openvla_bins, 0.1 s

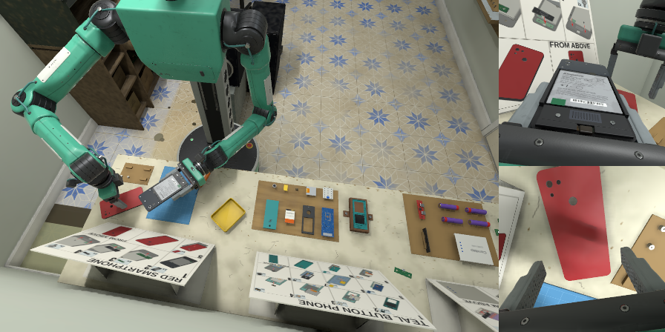R -479 105 936, 3 48 88, -40 -80 45, 90. L -289 82 906, -77 56 -29, -63 -67 38, 75. Base. Camera 1751, -2 -48 -88

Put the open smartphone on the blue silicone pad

135 122 116 126 124 127 209 128 128 128 128 128 128 139 128 128 128
